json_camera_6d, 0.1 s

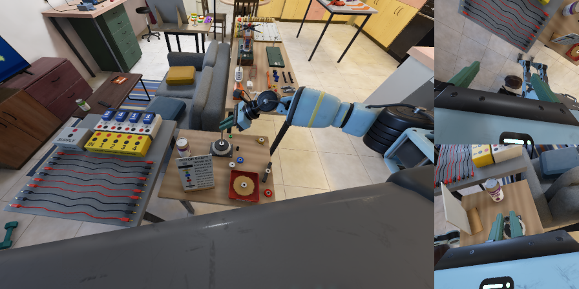R 25 -81 615, -74 31 60, 12 -81 57, 14. L -458 29 153, 0 58 82, 99 -13 10, 110. Base. Head -9 55. Camera 652, 0 -57 -82
{"right": {"position": [0.025, -0.081, 0.615], "rotation": [-0.665, -0.495, -0.559, 0.122, -0.811, 0.573], "gripper": 0.014}, "left": {"position": [-0.458, 0.029, 0.153], "rotation": [-0.165, -0.807, 0.567, 0.986, -0.134, 0.096], "gripper": 0.110}, "base": [0.000, 0.000, 0.000], "head": [-0.164, 0.961]}

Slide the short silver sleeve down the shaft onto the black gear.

{"right": {"position": [0.025, -0.074, 0.624], "rotation": [-0.665, -0.495, -0.559, 0.122, -0.811, 0.573], "gripper": 0.010}, "left": {"position": [-0.458, 0.029, 0.153], "rotation": [-0.165, -0.807, 0.568, 0.986, -0.134, 0.096], "gripper": 0.110}, "base": [0.000, 0.000, 0.000], "head": [-0.164, 0.961]}
